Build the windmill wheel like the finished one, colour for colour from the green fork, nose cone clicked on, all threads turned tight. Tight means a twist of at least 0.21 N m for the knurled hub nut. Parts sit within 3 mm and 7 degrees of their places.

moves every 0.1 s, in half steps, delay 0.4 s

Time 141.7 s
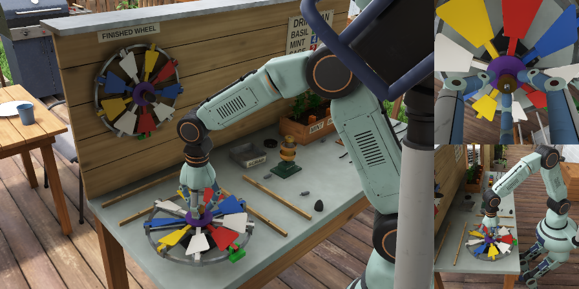C530 R487663451500600500580500440039t500472647i524514647m476514647e556556423

Rt500505500m505497500
R500500500500506500500t500505500i495497500m505497500
R500500500500524500500t500505500i499500500m501499500
R500500500500546500500t500502499i496498498m504497498
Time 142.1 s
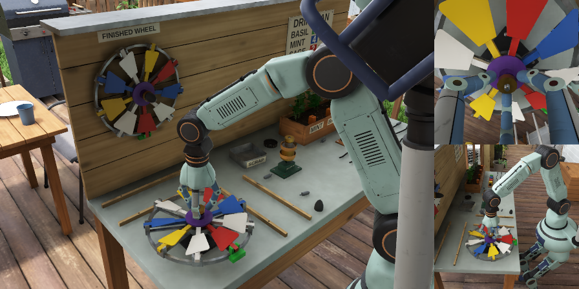C530 R487663451500600500580500440032t500476647i521512647m480512647e556556423

R500502500500574500500t500507497i490495495m510493495
R500502500500598500500t500511494i484491491m516490491
R500500500500608500500t500513494i482491491m517489491
R500500500500610500500
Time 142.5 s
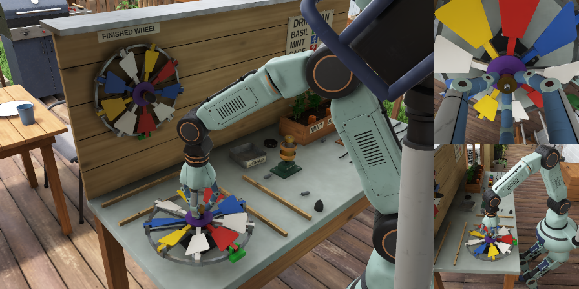C530 R487663451500600500568500427028t500479647i520511647m481512648e556556423

R500498500500612500500
R500498500500610500500
R500500500500612500500
R500500500500612500500
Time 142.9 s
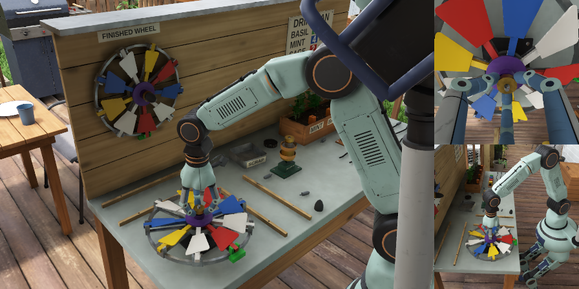C530 R487663451500600500498500400025t500479646i519510646m483511646e556556423

R500500500500610500500
R500500500500612500500
R498498500500612500500
R498500500500612500500
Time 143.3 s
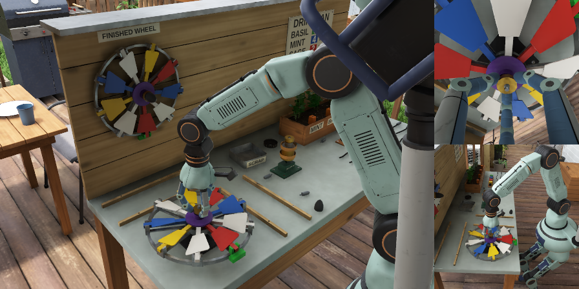C530 R487663451500600500425500434025t500479646i519510646m483511647e556556423

R498500500500612500500
R500500500500610500500
R498500500500610500500
R498500500500612500500
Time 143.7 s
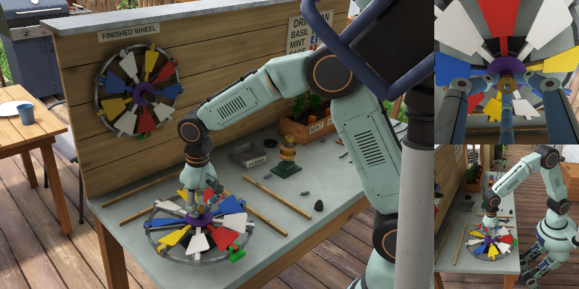C530 R487664451500600500401500511025t500479646i519510646m483510646e556556423

R498500500500612500500i483493492
R498500500500612500500
R498500500502610500500
R500500500502610500500
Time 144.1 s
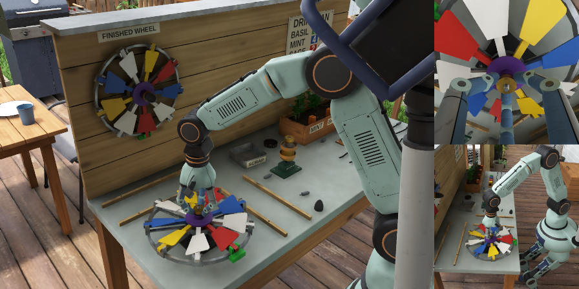C530 R487664451500600500441500581025t500479646i518510646m482510647e555556423

R500500500500610500500
R498500500500610500500
R498500500502610500500
R498500500502612500500
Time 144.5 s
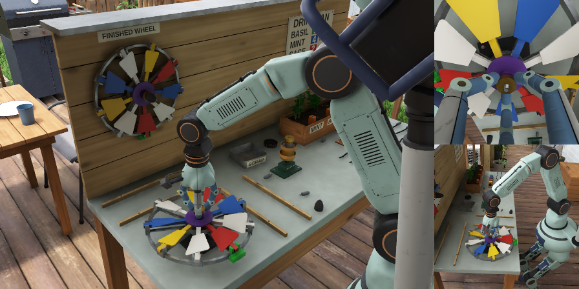C530 R487664451500600500530500595025t500479646i518510646m482510647e555556423

R500500500500610502500
R500500500500606502500
R500500500500588500500
R498500500500564500500
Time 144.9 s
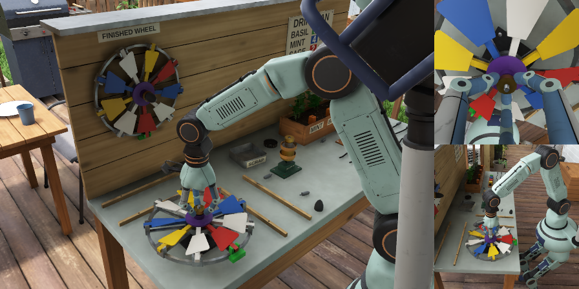C530 R487664451501600500586500552025t500480646i518511646m482510647e555556423

R498500500502534500500
Ri485491492
hold
hold
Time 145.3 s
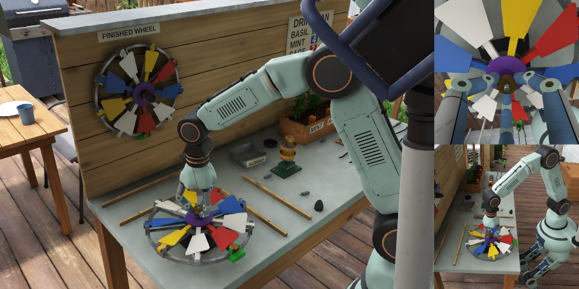C530 R487664451500600500599500489025t500480646i518511646m482511647e556556423

Rt500506498i492495497m509495496
R500500500500494500500t500501500i499500500m501500500
R500500500500476500500t500498500i502501500m498501500
R500500500500454500500t500496500i503502500m497502500
R500500500498424500500t500494499i505502499m495503499
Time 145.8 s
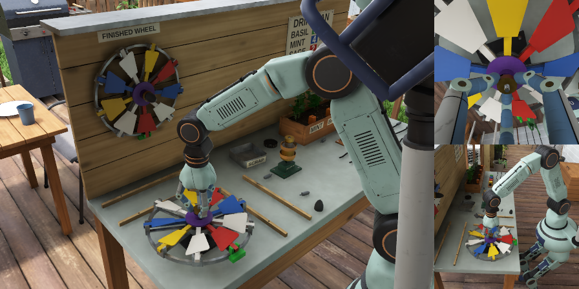C530 R487664451500600500599500484026t500480646i518511646m482511647e555556423

R500500500498400500500t500495500
R500500502500390500500i503501500
R500500500500390500500m499500500
R500500500500390500500
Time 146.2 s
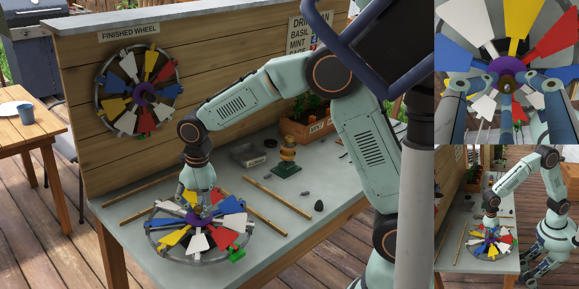C530 R486664451500600500598500518034t500475646i521513647m478513647e555556423

R500500500500390500500
R500500500500388500500
R500500500500388500500
R500500500500388500500
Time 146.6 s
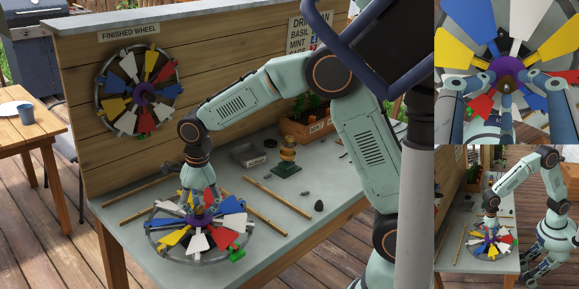C530 R487664451500600500545500589039t500473646i524514646m476514646e555556423

R500500500500388498500
R500500500500388498500
R500500500498390500500
R500500500498390500500
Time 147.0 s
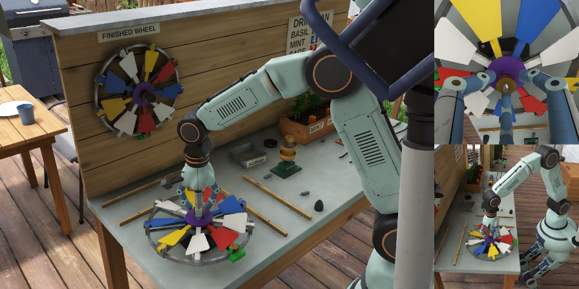C530 R487664451500600500474499597039t500473646i524514646m476514646e556556423

R500500500500388500500
R500500500500390500500
R500500500500390500500
R500500500500390500500
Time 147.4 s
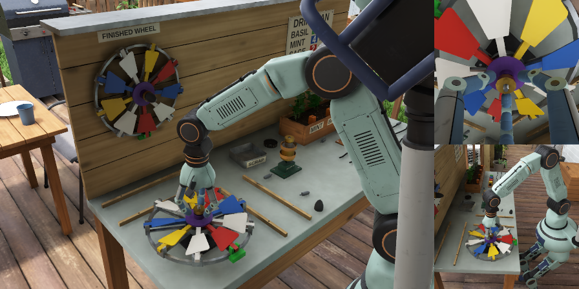C530 R487663451500600500411500546039t500473646i524514646m476514646e555556423

R500500500500388500500
R500500500500390500500
R500500500500390500500
R500500500500390500500
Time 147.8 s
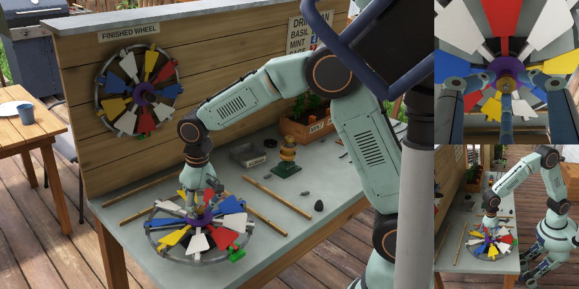C530 R487663451500600500406500465039t500473646i524514646m476514646e556556423

R500500500500390498500
R500500500500390498500
R500500500500388500500
R500500500500390500500
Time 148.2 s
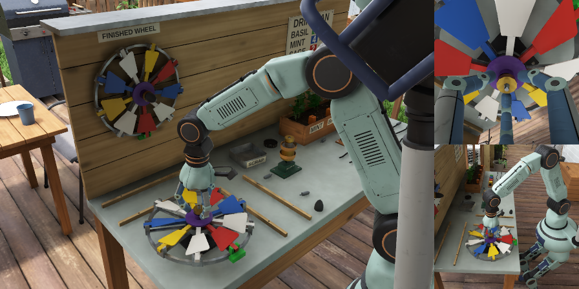C530 R487663451500600500471500404039t500473646i524514646m476514646e556556423

R500500500500392500500
R500500500498412500500
R500500500498438500500
R500500500500466500500
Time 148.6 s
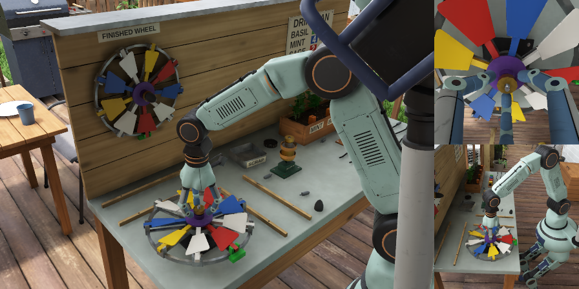C530 R487663451500600500542500409039t500473646i524514646m476514646e555556423

hold
hold
Rt500504500i496498500m504498500
hold
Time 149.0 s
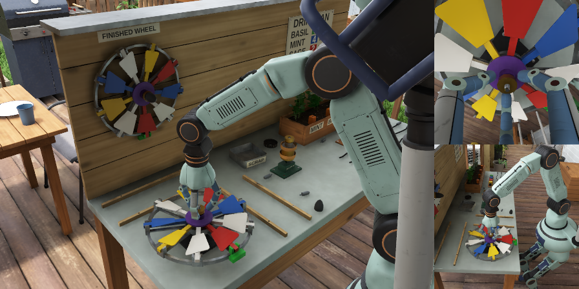C530 R487663451500600500580500440039t500473646i524514646m476514646e555556423

Rt500505500i496497500m504498500
R500500500500506500500t500504500i496497500m504498500
R500500500500524500500t500504500i496497500m504498500
R500500500500546500500t500502500i500501500m504498500
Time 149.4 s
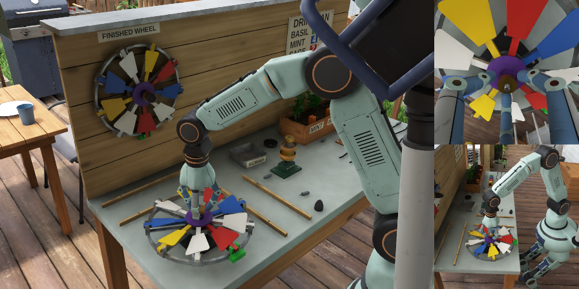C530 R487663451500600500580500440033t500476646i521512646m479512647e555556423

R500500500500574500500t500503499i495498498m504497498
R500502500500598500500t500508497i488495495m510493495
R500502500500608500500t500512495i483491492m514491492
R500500500502610500500t500513494i482491491m515490492
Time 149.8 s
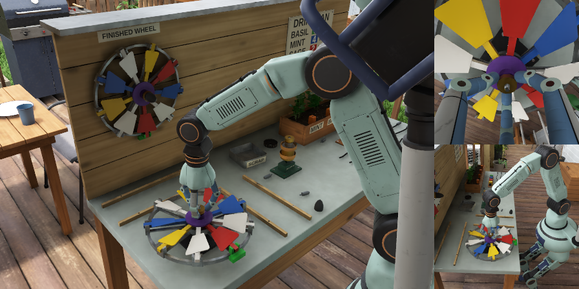C530 R487663451500600500563500422029t500478647i521511647m481511647e555556423

R500500500502610500500
R500500500500610500500
R500500500500612500500
R500500500500610500500i484492492
